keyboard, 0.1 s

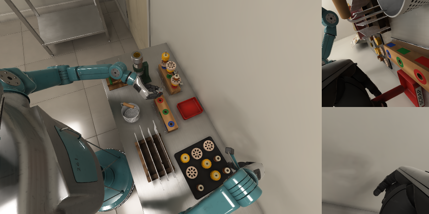R 332 626 50, -1 96 27, 100 0 2, 37, tips 15 11 124, 15 82 125, 6 44 74. L 28 687 396, 89 39 24, -26 0 97, 2, tips 15 -34 124, 16 -58 126, 7 -45 62. Base. Camera 822, 4 91 41, 100 -5 0

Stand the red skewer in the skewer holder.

L> x2
